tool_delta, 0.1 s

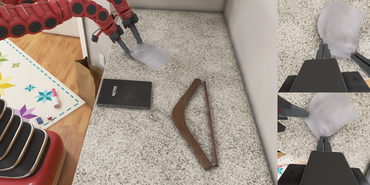R -46 724 1013, 48 87 12, 24 0 -97, 2. L 14 723 1096, 44 89 -11, -24 0 -97, 2. Camera 757, 1 70 71, 100 -1 0

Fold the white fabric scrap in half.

R511494451504500493502 L503501448503502493502
